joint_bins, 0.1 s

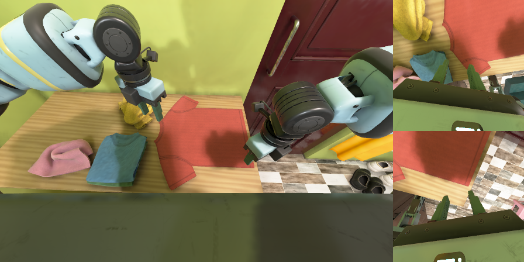R joints 143 44 -122 138 96 -68 59, 338 -179 108, 0 0 -100, 48 -88 0, 45. L joints 116 36 -80 111 95 -100 48, 450 137 179, 0 0 -100, -47 -88 0, 45. Torso joints 419. Base. Head 0 56. Camera 178 0 485, 56 0 -83, 0 -100 0

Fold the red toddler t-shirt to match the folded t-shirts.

126 129 128 128 127 127 112 106 126 126 128 135 128 129 123 103 128 128 128 128 128 128
